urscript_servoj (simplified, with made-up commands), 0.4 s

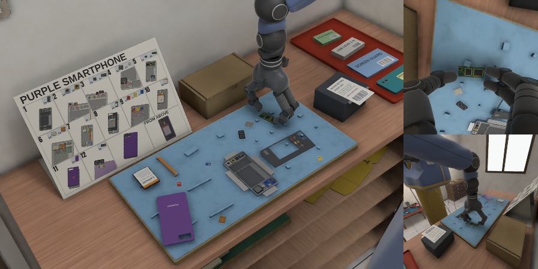R joints 99 39 -116 108 -68 -1 -28, 717 -209 41, 1 0 -100, -99 -10 -1, 55, tips 0 -39 164, 15 38 166, -15 39 166. Torso joints 700. Camera -46 645 1034, 58 -45 -68, -67 -74 -8
servoj([1.7198, 0.6760, -2.0186, 1.8930, -1.1951, -0.0146, -0.4805])
rq_move(163)
set_thumb([0.000, -0.039, 0.164])
set_index([0.015, 0.038, 0.166])
set_middle([-0.015, 0.039, 0.166])
set_torso([0.700])

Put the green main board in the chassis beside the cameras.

servoj([1.6990, 0.6729, -2.0234, 1.8834, -1.1823, -0.0318, -0.4868])
rq_move(162)
set_middle([-0.015, 0.038, 0.167])
